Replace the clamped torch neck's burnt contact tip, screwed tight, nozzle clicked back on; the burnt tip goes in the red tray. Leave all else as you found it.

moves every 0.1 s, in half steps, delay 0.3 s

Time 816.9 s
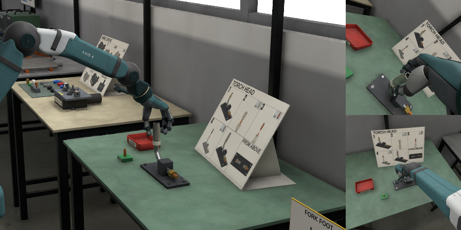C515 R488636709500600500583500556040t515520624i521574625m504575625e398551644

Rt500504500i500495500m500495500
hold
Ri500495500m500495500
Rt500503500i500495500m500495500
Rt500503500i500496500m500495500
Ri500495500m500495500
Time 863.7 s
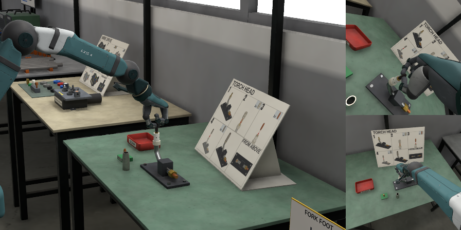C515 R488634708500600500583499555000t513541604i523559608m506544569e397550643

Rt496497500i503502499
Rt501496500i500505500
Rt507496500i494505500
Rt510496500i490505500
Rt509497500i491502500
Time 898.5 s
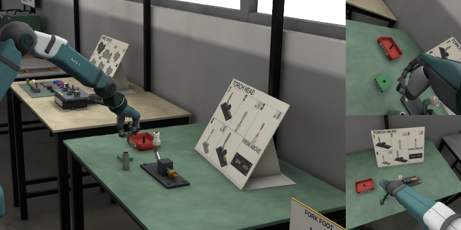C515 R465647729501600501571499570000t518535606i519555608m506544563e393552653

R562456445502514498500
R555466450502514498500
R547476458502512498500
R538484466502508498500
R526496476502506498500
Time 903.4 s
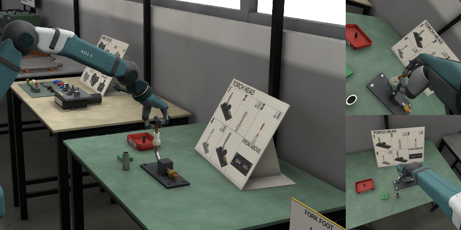C515 R488634708500600500583500555001t518537607i518562608m506543574e397550643

Rt500501500
hold
Rt500497500
Rt500499499i500497499m500500499
Rt501502497i501495498m500500497
Rt501504497i501494497
Rm500500497
Rt500503499i501495498m500500497
Rm500500497
Rm500500497
Rm500500497
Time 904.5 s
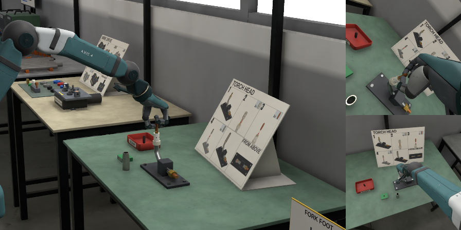C515 R488635708500600500583500555000t518539605i518560607m506543571e397550643

Rt500503498i501494497m500500497
Rm500500497
hold
Rm500501498
hold
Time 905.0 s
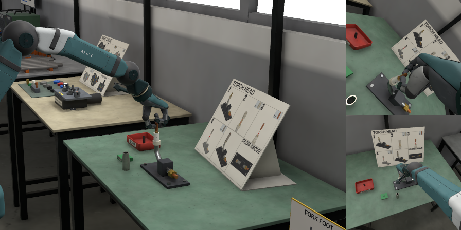C515 R488634708500600500583500555000t518539605i518560607m506543566e397550643

Rm500501499
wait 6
Ri501497498m500500501
Rt500496500i500504500m500500502
Rt499496500i501505500m500500503
Rt495497500i504503500m500500503
Rt491500500i508499500
Rt490504500i509496500m500500502
Rt493505500i506495500
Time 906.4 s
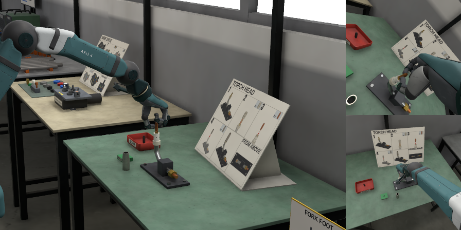C515 R488634708500600500583500555003t517536605i519564607m506545565e397550643

Rt500506499i501494499
Rt505508498i496492498m500500501
Rt507508497i494491497
Rt506505499i496495498m500500501
hold
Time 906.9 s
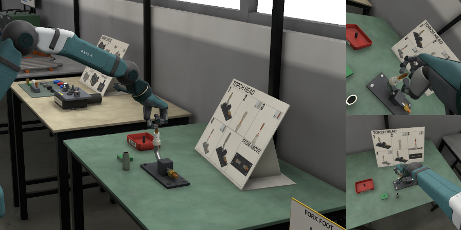C515 R488634708500600500583500555000t508542604i528558607m506545568e397550643

Rt507504497i497494496
Rt507505496i496494496m500500501
Rt508505496
Ri496494496
Rt506506496
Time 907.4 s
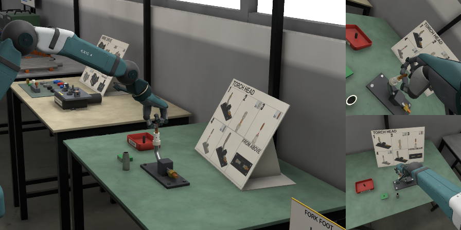C515 R488634708500600500583500555000t511542605i525559608m506545569e397550643

Rt505507496i498492496
hold
Rt502498499i499500499
Rt501495499i499504499
hold
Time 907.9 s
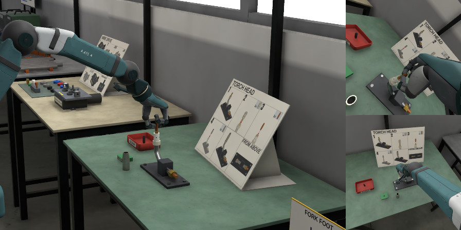C515 R488634708500600500583500555000t518540605i519561608m506545570e397550643

Rt497497500i502503500
R500498500t492499501i507500500
Rt489503501i510497500
Rt490505500i508495500
Rt496506499i503494499
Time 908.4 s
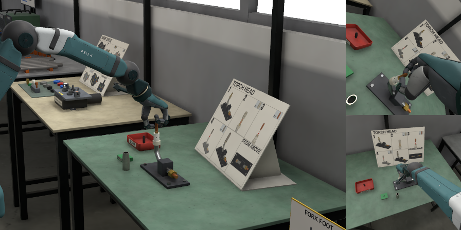C515 R488634708500600500583500555004t517536604i519565608m506545570e397550643

Rt503507498i498493498
Rt507508497i495492497
Rt507506499
Ri496495498
Rt506504498
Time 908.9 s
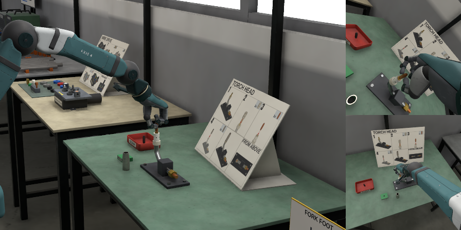C515 R488634708500600500583500555000t509543604i527557606m506545570e397550643

Rt506505496i496494496
Rt507505496i496494496
Rt507506496
Rt507506496i497493496
hold
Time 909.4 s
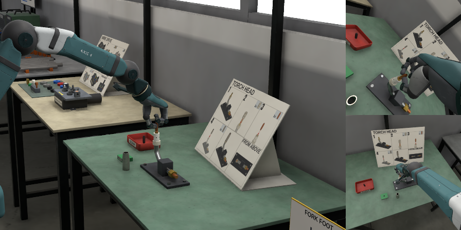C515 R488634708500600500583500555000t512541605i524559608m506545570e397550643

Rt504507495
Rt501499499i498500499
Rt501496499i499502499
Rt501495499i499504499
Rt499496500i501503500
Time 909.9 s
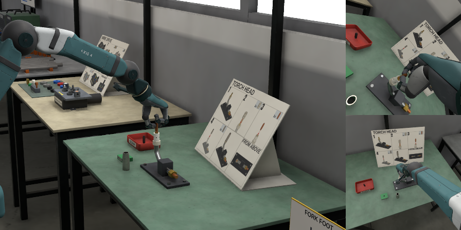C515 R488634708500600500583500555000t518540605i519561608m506545570e397550643

Rt494499500i505501500
Rt490502500i509498500
Rt489504500i509496500
Rt493505500i505495499
Rt500506500i500494499
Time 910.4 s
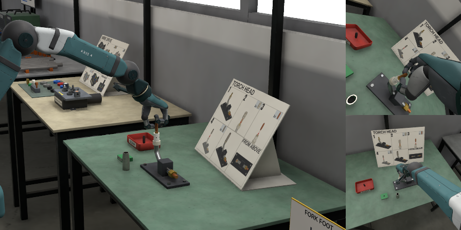C515 R488634708500600500583500555004t515536604i521564608m506545570e397550643

Rt506508498i496492497
Rt507509497i495492497
Rt506505498i496495498
hold
Rt507504497
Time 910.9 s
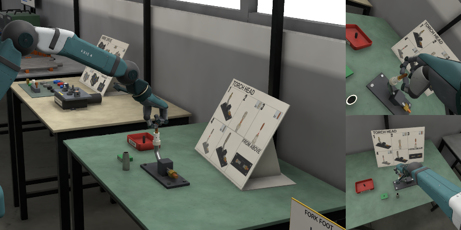C515 R488634708500600500583500555000t509543604i527557606m506545570e397550643

Rt507505496i497494496
Rt507505496i496494496
Rt507506495i496494496
Ri496493496
Rt505507495
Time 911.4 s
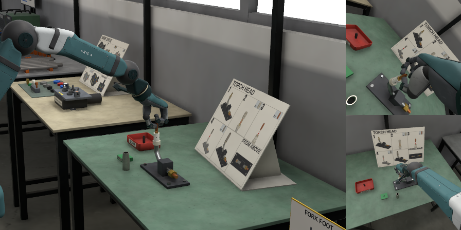C515 R488634708500600500583500555000t513541605i525559608m506545570e397550643

Rt504507496
Rt501498500i500501500
Rt500495500i499504500
Ri500504500
Rt496497500i503502500
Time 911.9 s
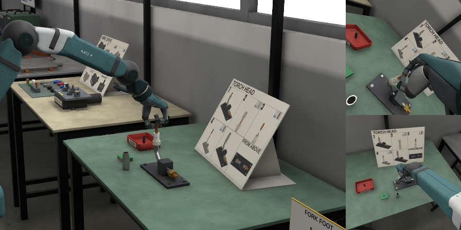C515 R488634708500600500583500555000t519540605i518561608m506545570e397550643

Rt491500500i508499500
Rt489503500i510496500
Rt491505500i507495499
Rt497506499i502494499
Rt504508498i497493498
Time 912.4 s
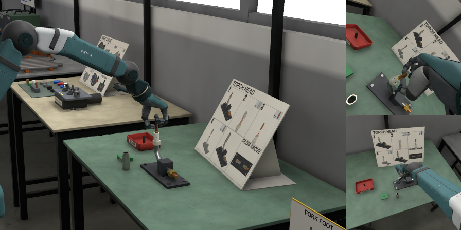C515 R488634708500600500583500555003t513536605i524564608m506545570e397550643

Rt507509497i495492497
Rt507505499
Rt506504498i496495497
Rt507504497
Ri496494496
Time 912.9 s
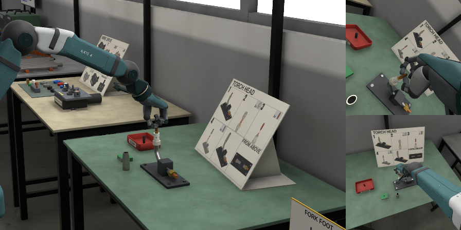C515 R488634708500600500583500555000t509544604i526557607m506545570e397550643

Rt507505496i496494496
hold
Rt506506496i497493496
Rt506507496
hold
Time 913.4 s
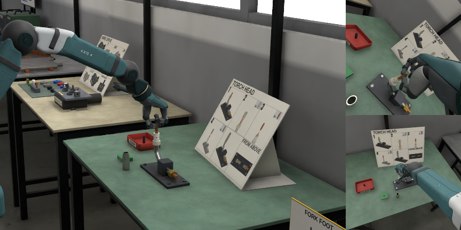C515 R488634708500600500583500555000t514541605i522560608m506545570e397550643

Rt502499500i499500499
Rt501496500i499503499
Rt501495499i499504499
Rt497496499i501503499
Rt493499500i506501500
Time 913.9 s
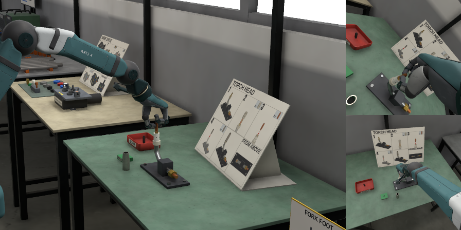C515 R488634708500600500583500555000t519540605i518561608m506545570e397550643

Rt489502500i509497500
Rt490505500i509495500
Rt495505500i505494500
Rt501507499i499493499
Rt506508498i495492497
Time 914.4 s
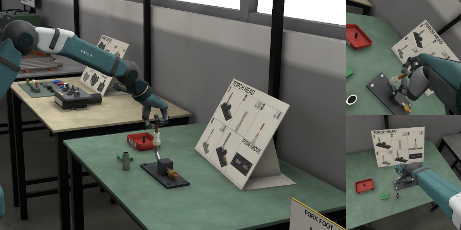C515 R488634708500600500583500555003t512536605i524564607m506545570e397550643

Rt507508498i495492497
Rt506504499i496495498
Rt507504498i496495497
Rt507504497
Rt507505496i496494496
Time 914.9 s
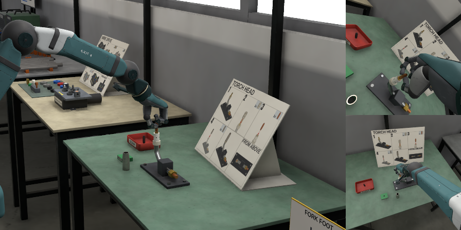C515 R488634708500600500583500555000t509543605i526557608m506545570e397550643

Rt507505496i496494496
hold
Rt506507495i498493495
Ri499492496
hold
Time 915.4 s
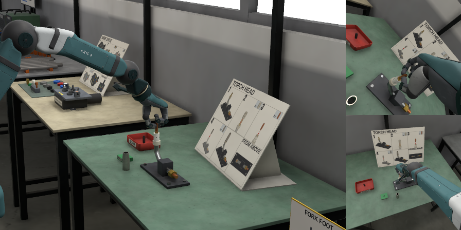C515 R488634708500600500583500555000t514541605i522560609m506545570e397550643

Rt501497499i499502499
Rt501495499i499504499
Rt499495500
Rt495497501i504502500
Rt490501501i508499500
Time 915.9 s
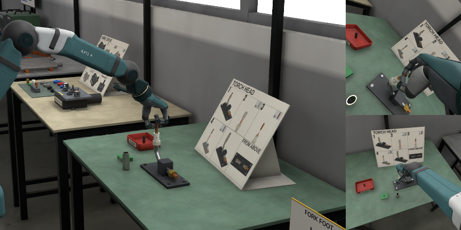C515 R488634708500600500583500555000t519540605i519561608m506545570e397550643

Rt489504500i510496500
Rt492505500i506495500
Rt499506499i501494499
Rt505508498i496492498
Rt507509497i495491497
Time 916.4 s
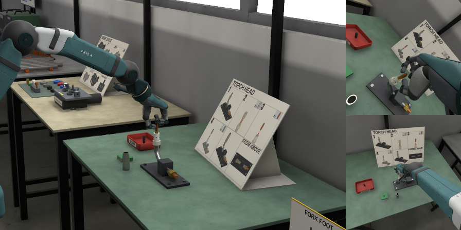C515 R488634708500600500583500555000t508538605i528562607m506545570e397550643

Rt506505499i496495498
Rt506504498
Rt507504497
Rt507505496i496494496
Rt507505496
